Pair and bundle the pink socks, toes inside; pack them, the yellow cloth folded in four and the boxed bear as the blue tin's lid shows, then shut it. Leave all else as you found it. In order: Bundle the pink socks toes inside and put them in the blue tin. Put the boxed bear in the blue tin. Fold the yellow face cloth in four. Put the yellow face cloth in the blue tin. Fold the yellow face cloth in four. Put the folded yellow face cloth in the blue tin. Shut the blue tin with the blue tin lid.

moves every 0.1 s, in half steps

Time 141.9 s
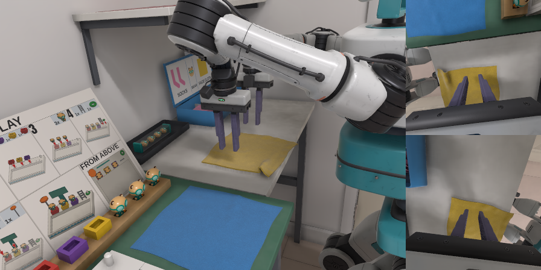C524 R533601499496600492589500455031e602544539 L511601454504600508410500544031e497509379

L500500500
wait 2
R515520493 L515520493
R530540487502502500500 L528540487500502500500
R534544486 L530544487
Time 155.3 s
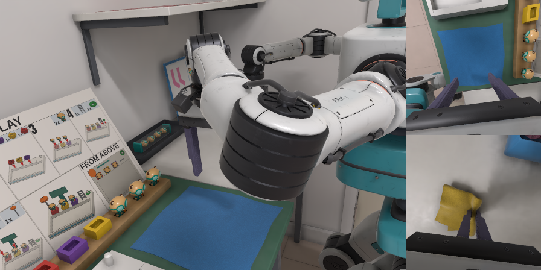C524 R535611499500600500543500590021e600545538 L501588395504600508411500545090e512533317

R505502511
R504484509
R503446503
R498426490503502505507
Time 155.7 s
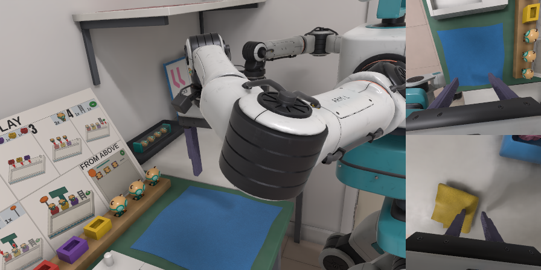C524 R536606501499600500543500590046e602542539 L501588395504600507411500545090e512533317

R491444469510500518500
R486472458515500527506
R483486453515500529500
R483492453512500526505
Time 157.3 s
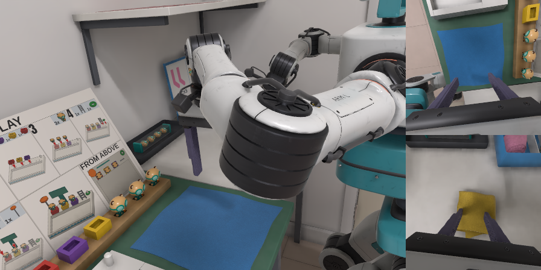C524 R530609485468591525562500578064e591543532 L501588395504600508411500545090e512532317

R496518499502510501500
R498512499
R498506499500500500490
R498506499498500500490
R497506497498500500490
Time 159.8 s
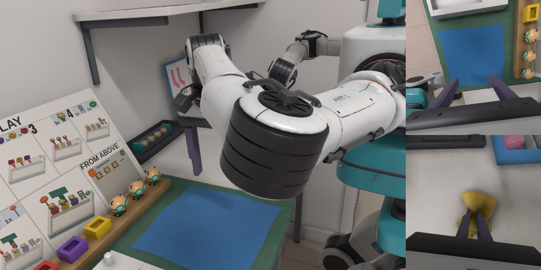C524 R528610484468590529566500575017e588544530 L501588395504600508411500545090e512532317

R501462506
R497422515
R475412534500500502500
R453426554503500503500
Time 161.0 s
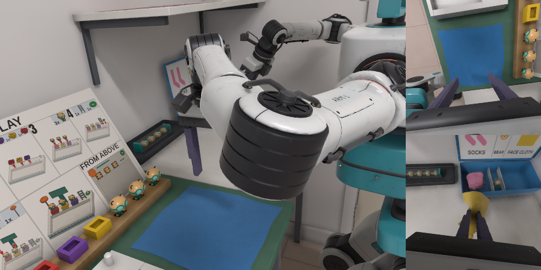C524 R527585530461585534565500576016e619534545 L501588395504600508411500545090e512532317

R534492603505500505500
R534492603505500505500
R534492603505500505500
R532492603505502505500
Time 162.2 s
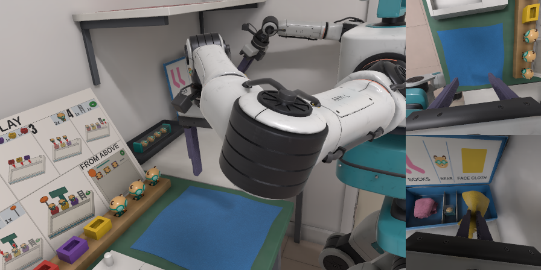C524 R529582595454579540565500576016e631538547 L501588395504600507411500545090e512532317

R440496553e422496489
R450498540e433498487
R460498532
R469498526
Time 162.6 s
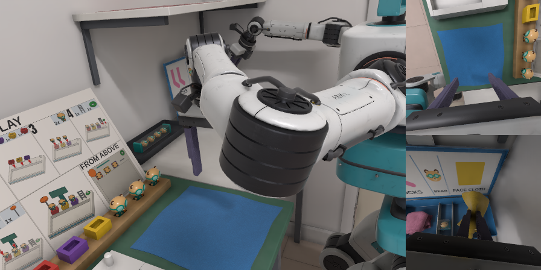C524 R518582605454579540565500576016e616537544 L501588395504600507411500545090e512532317

R480498513
hold
hold
hold
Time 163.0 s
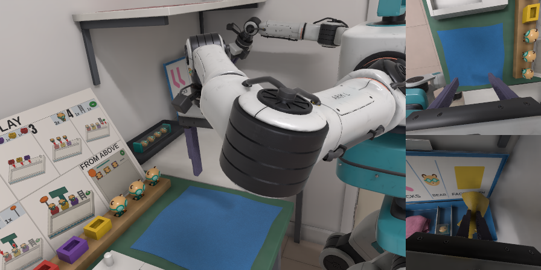C524 R516581607454579541565499576016e613537543 L501588395504600507411500545090e512532317

hold
R501542506
R503584512
R502594508
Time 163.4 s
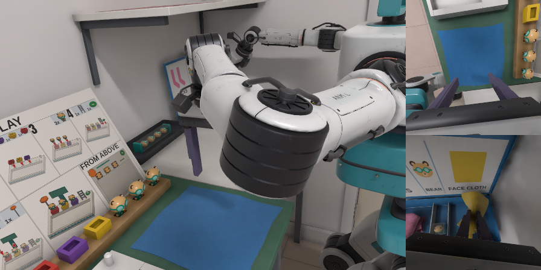C524 R516593608454579540565499576016e612541543 L501588395504600508411500545090e512532317

R500578500
R496562491
R495550487
R495542487
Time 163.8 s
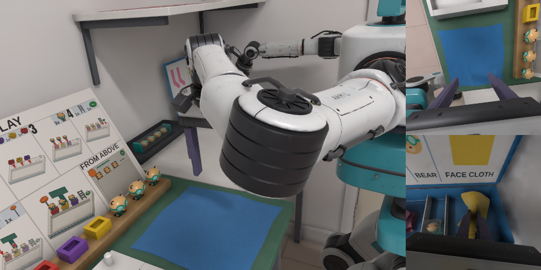C524 R516606606454579541565499576016e613548543 L501588395504600508411500545090e512532317

R495532489498500500510
R498518492498500500500
R500508498500500500537
hold
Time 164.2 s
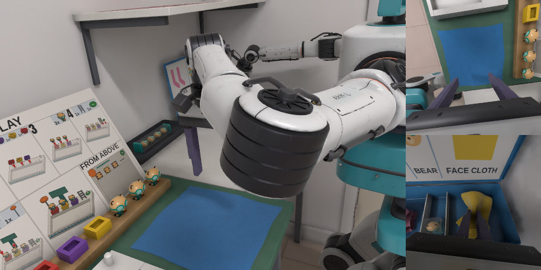C524 R515608605453578541565500576027e613549543 L501588395504600508411500545090e512532317

R500504498498500500540
R502502500498500500540
R502500501500500500524
hold
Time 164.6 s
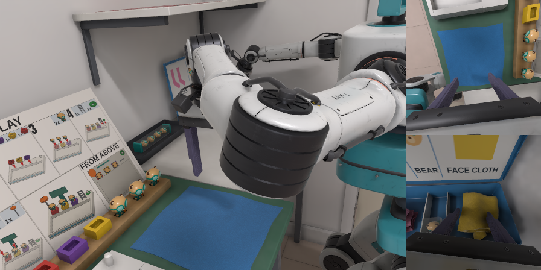C524 R515608605453578541565500576080e613549543 L501588395504600508411500545090e512532317

hold
hold
R508462498
R511424493498500500497
R506410488500498500500
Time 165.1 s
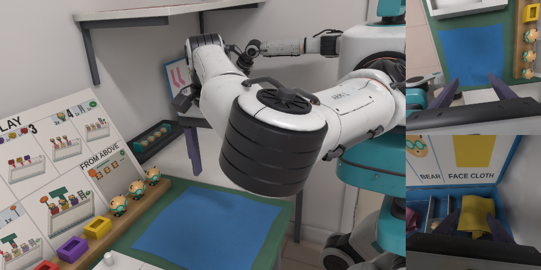C524 R516600605453578541565500576080e615546544 L501588395504600507411500545090e512532317

R494418483500492502495
R481430478503484505500
R469438472507476511497
R459444466507472513500
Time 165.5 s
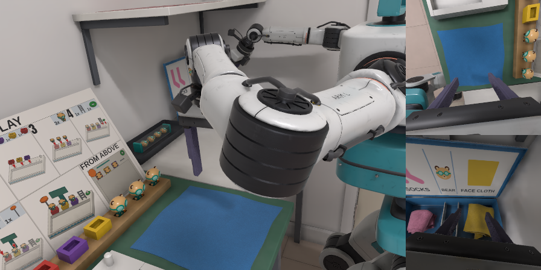C524 R513584600445575537556500583072e618541545 L501588395504600508411500545090e512532317

R460450468509472510500
R475470479506482507500
R490490494
hold
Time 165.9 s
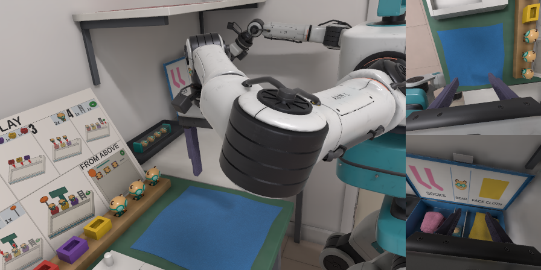C524 R507577595437571532545500589072e618540545 L501588395504600508411500545090e512532317

R500502500
R503506503498502500497
R514524525497512495500
R527544547494522491500
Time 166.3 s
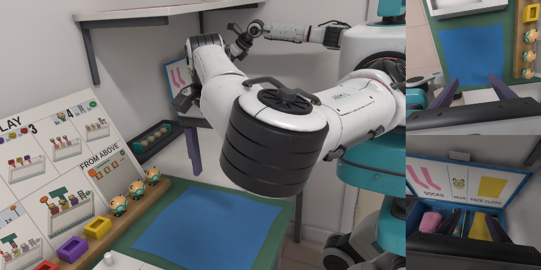C524 R508579598439572533548500588069e617540545 L501588395504600508411500545090e512532317

R531554554493526489500
R531558552493524489497
R520564541494518491500
R511570528497512495500
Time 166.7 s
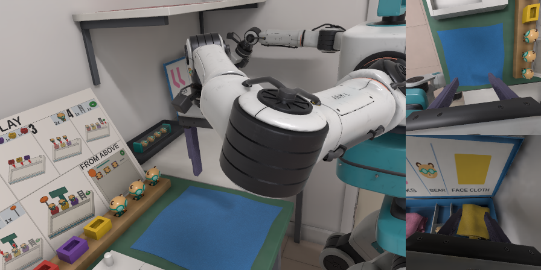C524 R514592608451578538562501578066e611543543 L501588395504600508411500545090e512532317

R502566516
R498558509
R497546503
R496536501
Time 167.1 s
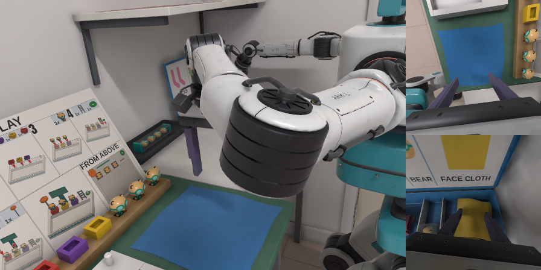C524 R514605611452579539564501577066e608548541 L501588395504600508411500545090e512532317

R498530500
R496524501
R498516500
R500510498500500498490
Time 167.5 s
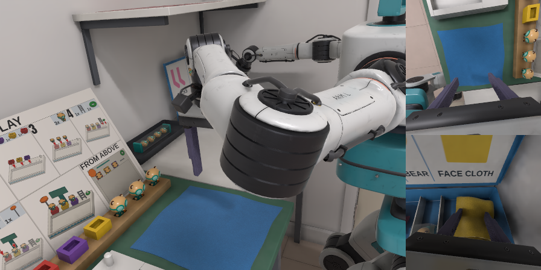C524 R513609611452578540564500577066e606550540 L501588395504600508411500545090e512532317

R499510496500500498490
R497510497498500499490
R499510496
R499510494498500500490
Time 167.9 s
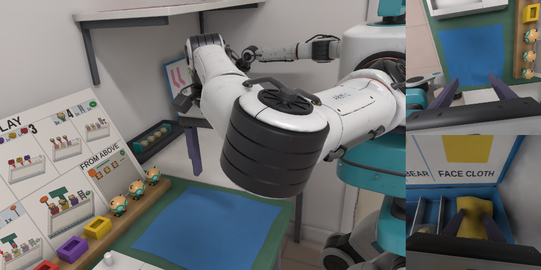C524 R513609611453578540564500577057e606550540 L501588395504600508411500545090e512532317

R499510494498500500490
R499510496498500499490
R499510496498500499490
R499510496498500499490
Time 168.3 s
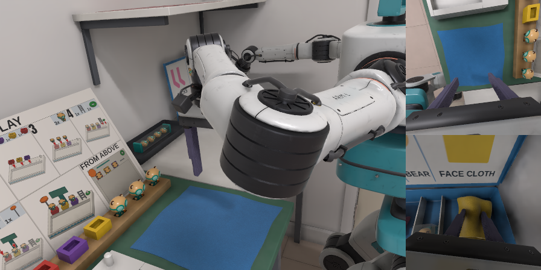C524 R513609610452578540564500577047e606550540 L501588395504600508411500545090e512532317

R500510498498500499490
hold
hold
R501510498498500500490
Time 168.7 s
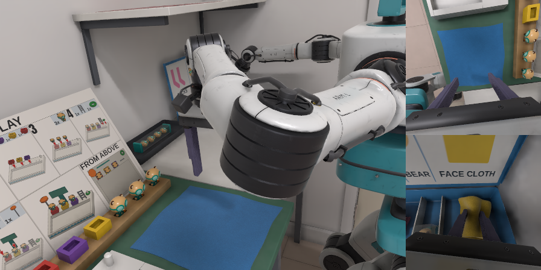C524 R513609610453578540564500576038e606550540 L501588395504600508411500545090e512532317

R501510498498500499490
R501510498500500498490
R501510498500500498490
R501510498498500499490
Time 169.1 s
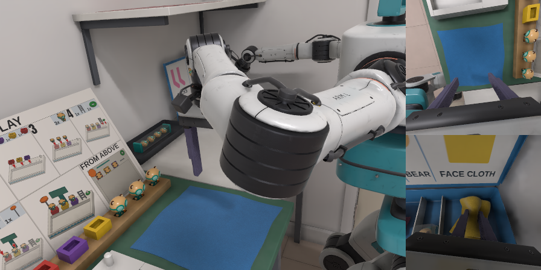C524 R513609610453578541565499576026e606550540 L501588395504600508411500545090e512532317

R501510498498498499490
R501510498498498499490
R501510498498500499490
R500510498498500499490
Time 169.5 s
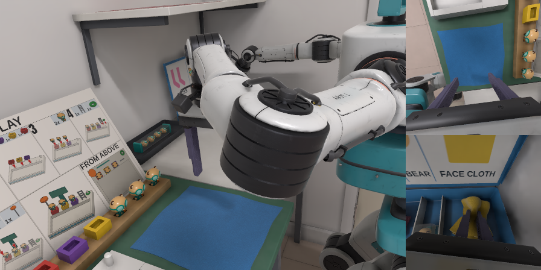C524 R513609610452578540564500577019e606550540 L501588395504600508411500545090e512532317

R501494498498500499491
R504452499498500500491
R506414501
R506394501
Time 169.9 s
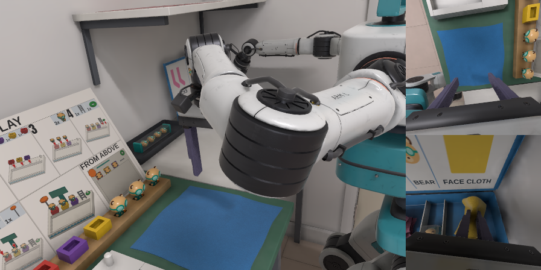C524 R514599610452579540564500577018e608546542 L501588395504600507411500545090e512532317

R509396496
R521408485
R538428471
R557462454
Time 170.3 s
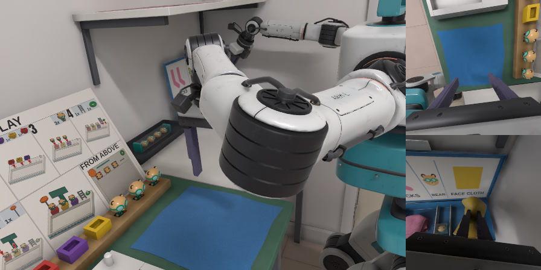C524 R518579607452578540564500577017e616537544 L501588395504600508411500545090e512532317

R570492439
R576504431
R576504427498500499500
R573504424
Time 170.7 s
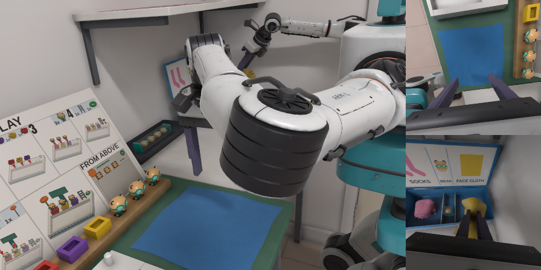C524 R534578593452578541564500576017e638538547 L501588395504600508411500545090e512532317

R563506418
R547510409495498497500
R527512402
R505516396495500495500e502490500
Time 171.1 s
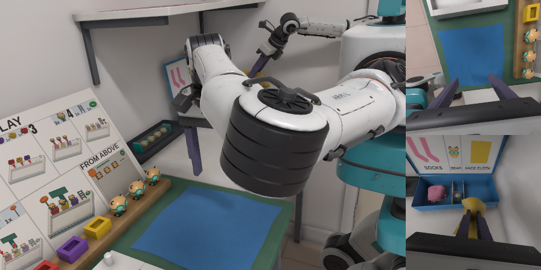C524 R545579573453579539564500577017e650538546 L501588395504600508411500545090e512532317

R492518395495500495500e478490503
R484518397495500495500
R482518397495500495500
R482516397495500495500
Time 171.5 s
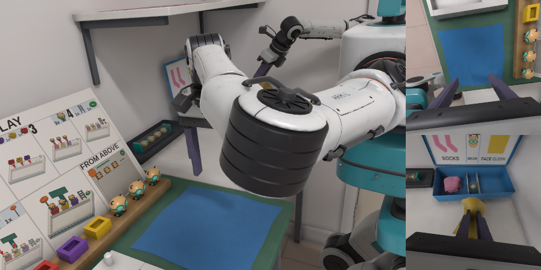C524 R542583551456582537564500576017e643537547 L501588395504600507411500545090e512532317

R482516395
R482518397495498497500
R482518397495498495500
R482516397495500495500
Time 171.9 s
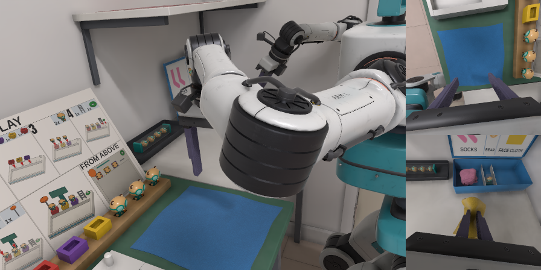C524 R538587528458584535564500577017e628537547 L501588395504600507411500545090e512532317

R482516397e414488483
R484516397497500497500e411494477
R487522409495500495500e420502475
R494540440
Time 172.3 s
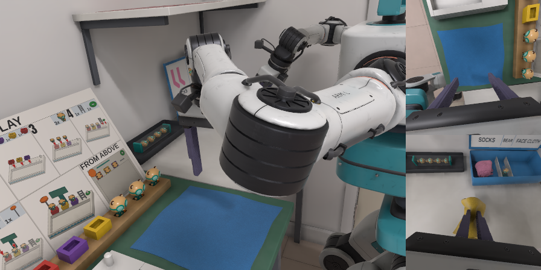C524 R535591506461586533565500576017e609536542 L501589395504600507411500545090e512532317

R502554475498498499500
R512558506
R514552525
R515544531
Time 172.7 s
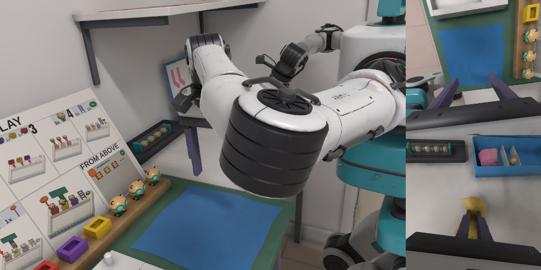C524 R537602506461586532564500577017e610542542 L501588395504600508411500545090e512532317

R515538529
R512530524
R508524519500500498510
R505512511
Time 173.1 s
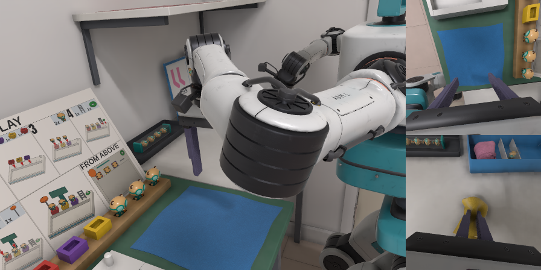C524 R539609511461586532564500577017e616545544 L501588395504600508411500545090e512532317

R503506505500502500536
R502504501
R502502501500500498540
R500500500498500499540
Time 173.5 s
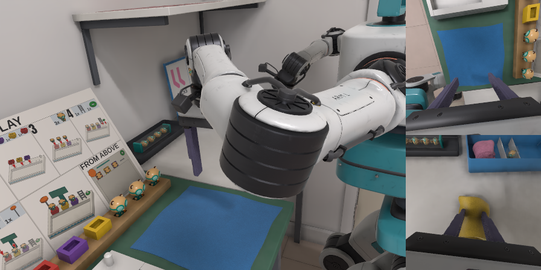C524 R539609511462586532564500577057e616545544 L501589395504600508411500545090e512532317

R500488500498500500523
R500460502500500500500
R501440506500498498491
R505450513493496489500
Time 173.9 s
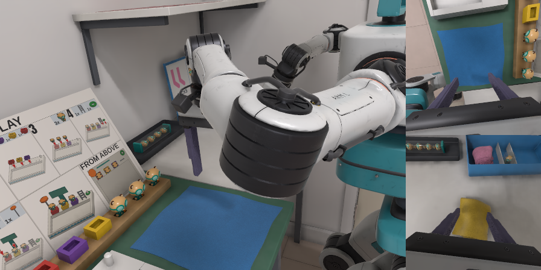C524 R540602512462587531564500577080e617541545 L501588395504600508411500545090e512532317

R509472521488492482480
R512488524485488479500
R512494526484488477489
R513496528482488477500
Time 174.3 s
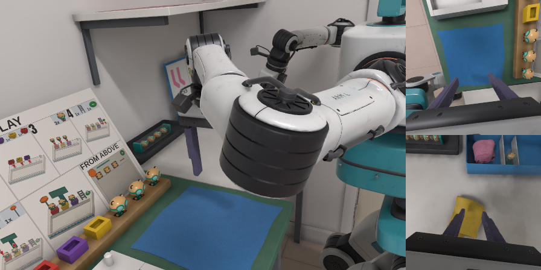C524 R542598517474595519558499582051e622538546 L501588395504600508411500545090e512532317

R512498524485488479500
R507500515491494488500
hold
R500500500
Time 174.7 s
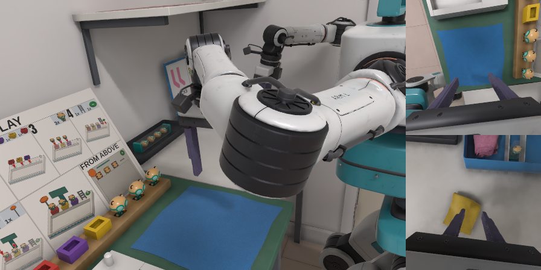C524 R544597520483598510553500585051e623537546 L501588395504600508411500545090e512532317

hold
R502504500498502500500
R511514493487510497500
R518526490478518495503
